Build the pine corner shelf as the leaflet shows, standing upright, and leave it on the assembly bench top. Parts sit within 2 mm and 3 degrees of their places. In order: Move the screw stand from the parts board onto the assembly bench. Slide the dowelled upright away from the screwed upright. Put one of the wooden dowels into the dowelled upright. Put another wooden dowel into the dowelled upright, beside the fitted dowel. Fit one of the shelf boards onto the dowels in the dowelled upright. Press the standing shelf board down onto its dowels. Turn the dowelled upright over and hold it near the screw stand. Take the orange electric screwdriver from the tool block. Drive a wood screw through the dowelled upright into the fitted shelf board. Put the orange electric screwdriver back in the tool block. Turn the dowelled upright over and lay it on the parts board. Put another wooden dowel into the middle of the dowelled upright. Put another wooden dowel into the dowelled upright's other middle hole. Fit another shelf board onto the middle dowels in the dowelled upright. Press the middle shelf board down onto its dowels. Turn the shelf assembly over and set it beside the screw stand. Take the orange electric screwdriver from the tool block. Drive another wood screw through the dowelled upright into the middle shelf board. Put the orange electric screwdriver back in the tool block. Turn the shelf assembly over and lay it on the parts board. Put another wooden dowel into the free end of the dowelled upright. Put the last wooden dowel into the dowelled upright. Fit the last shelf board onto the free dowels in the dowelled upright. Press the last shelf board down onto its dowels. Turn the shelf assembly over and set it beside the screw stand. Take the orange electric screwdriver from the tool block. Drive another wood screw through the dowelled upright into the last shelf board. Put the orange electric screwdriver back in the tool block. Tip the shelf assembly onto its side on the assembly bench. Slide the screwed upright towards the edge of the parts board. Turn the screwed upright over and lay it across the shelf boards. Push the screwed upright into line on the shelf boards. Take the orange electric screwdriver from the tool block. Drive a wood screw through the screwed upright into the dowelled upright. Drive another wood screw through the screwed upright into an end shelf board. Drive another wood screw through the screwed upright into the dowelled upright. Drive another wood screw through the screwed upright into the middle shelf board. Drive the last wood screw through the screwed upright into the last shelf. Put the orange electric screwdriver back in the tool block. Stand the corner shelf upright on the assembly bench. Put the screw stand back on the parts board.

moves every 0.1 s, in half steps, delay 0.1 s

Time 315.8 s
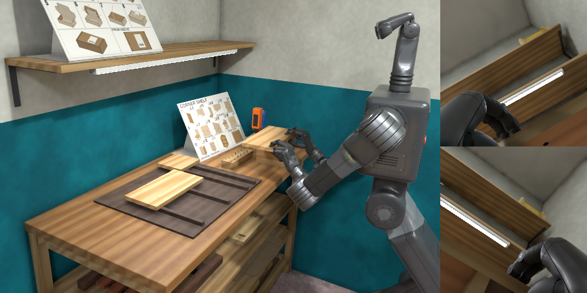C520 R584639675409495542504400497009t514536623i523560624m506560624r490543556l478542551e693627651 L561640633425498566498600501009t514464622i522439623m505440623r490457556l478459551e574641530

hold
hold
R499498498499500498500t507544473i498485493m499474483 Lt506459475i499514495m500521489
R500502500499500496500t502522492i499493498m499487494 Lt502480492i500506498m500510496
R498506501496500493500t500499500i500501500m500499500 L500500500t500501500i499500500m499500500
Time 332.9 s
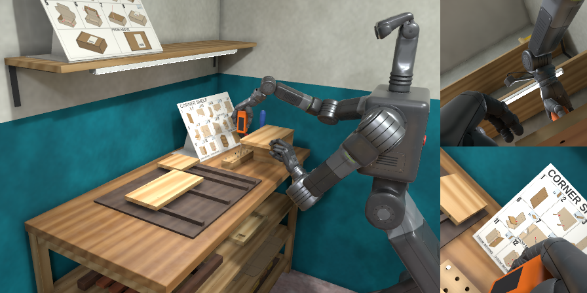C520 R530627676499600501406499534036t515521624i521572625m504573625r488570622l472569609e627604661 L561640633425498566499600501027t515474624i524433625m506433625r490459565l478460559e574641530

Ll501501501
hold
hold
hold
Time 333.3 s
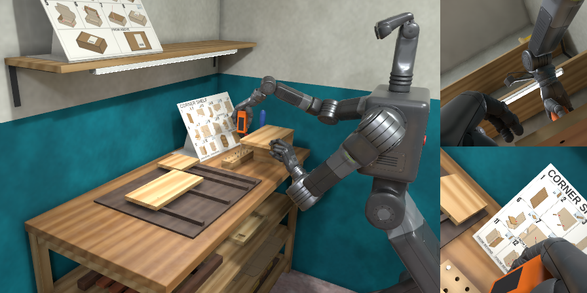C520 R530627676499600501406499534036t515521624i521572625m504573625r488570622l472569609e627604661 L561640633425498566499600501027t515474624i524433625m506433625r490459566l479461560e574641530

R501478497
R501448497
R501414496501498502500
R504398494501496502500
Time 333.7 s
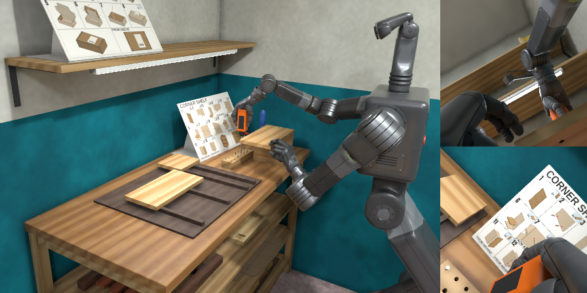C520 R530623676500600501406500534036t515521624i521572625m504573625r488570622l472569609e626602661 L561640634425498566499600501027t515474624i524433625m506433625r490459566l479461560e574641530

R511388496500494500500
R520388497502492499500
R534392499502492499500
R548398498500492500500
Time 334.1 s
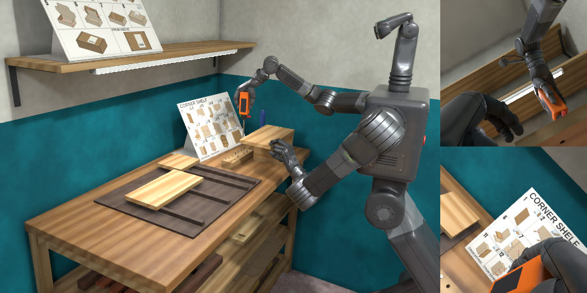C520 R532602675499600501405499531036t515521624i521572625m504573625r488570622l472569609e623592663 L561640633425498566499600501027t515474624i524433625m506433625r490459566l479461560e574641530

R561404500500492500500
R571416499500490500500
R584432499500490500500
R592450498499492498500e558486527
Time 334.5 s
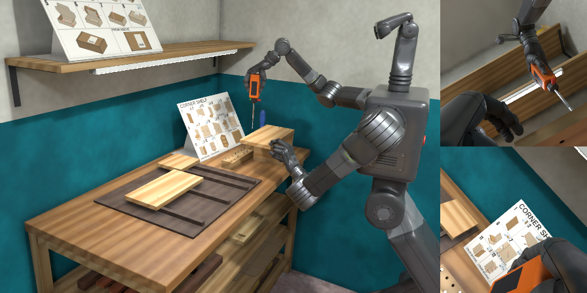C520 R544583676499600501403499525036t515521624i521572625m504573625r488570622l472569609e627584666 L561640633425498566499600501027t515474624i524433625m506433625r490459566l479461560e574641530

R591482500499492498500
R578512501499492498500
R550536498
R522540497
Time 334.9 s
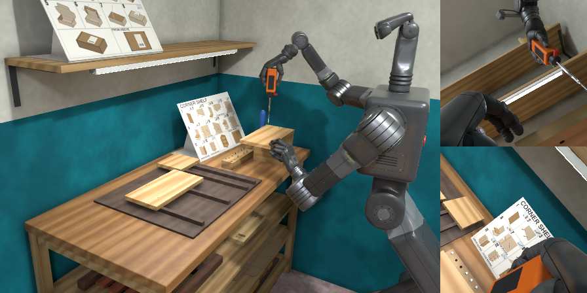C520 R562578677499600501402499519036t515521624i521572625m504573625r488570622l472569609e640585671 L561640633425498566499600501027t515474624i524433625m506433625r490459566l479461560e574641530

R503526497500498500500
R499508496
hold
hold
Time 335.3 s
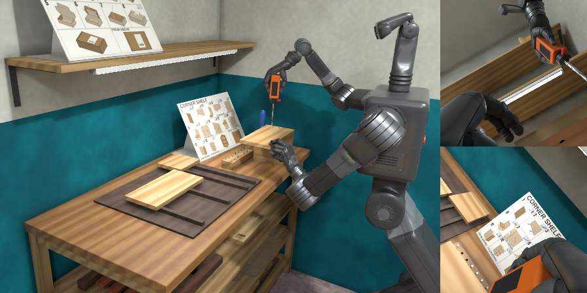C520 R565585677499600501401499517036t515521624i521572625m504573625r488570622l472569609e645589672 L561640633425498566499600501027t515474624i524433625m506433625r490459566l479461560e574641530

R501480504t501525494i500483496m501490497r500495498
R497472510
R494488508500500500500
R495512504
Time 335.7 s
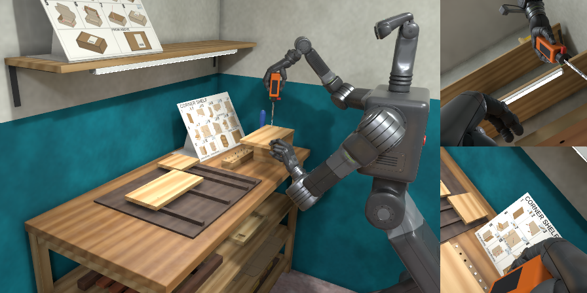C520 R565582678499600501401499517036t515521624i521572625m504572625r487569621l472569609e644588672 L561640633425498566499600501027t515474624i524433625m506433625r490459566l479461560e574641530

R500514500t501525493r500497499
R502504499
hold
hold
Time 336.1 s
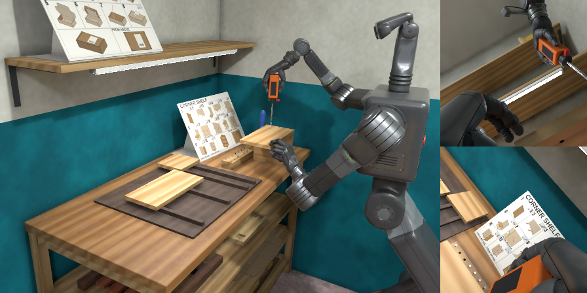C520 R564585679500600501401499517036t515521624i521572626m504573625r487569621l472569609e644589672 L561640633425498566499600501027t515474624i524433625m506433625r490459566l479461560e574641530

R501504496
R501512497
R503516497
R503512497
